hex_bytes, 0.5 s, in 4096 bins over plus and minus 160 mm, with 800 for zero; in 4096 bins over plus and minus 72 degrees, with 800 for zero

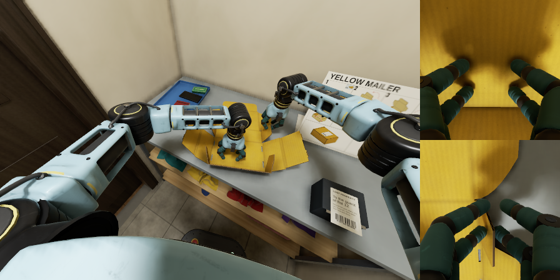R 281 475 469, 2 99 15, 99 0 -16, 10, tips 19 -7 132, 19 19 132, -19 11 131, -19 -12 131. L 90 523 331, 0 100 0, 99 0 -17, 45, tips 19 31 131, 19 -31 131, -19 -29 131, -19 31 131. Base. Head 14 52. Camera 1360, 0 79 62, 100 0 0

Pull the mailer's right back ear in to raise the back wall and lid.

7F375A7F4800800800FFF80080C8008007917F98007FA7F78008097F78008008008008008008EA8008008008008008008007E4803800800800800800800800800
